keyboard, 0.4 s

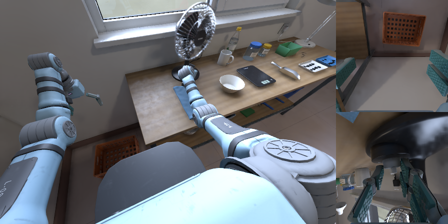R 161 449 674, 32 49 81, -88 -16 44, 30. L -396 430 342, 0 100 0, -93 0 -37, 120. Camera 512, 0 80 60, 100 0 0

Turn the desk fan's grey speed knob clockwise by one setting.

R> a1 z14 L> a1
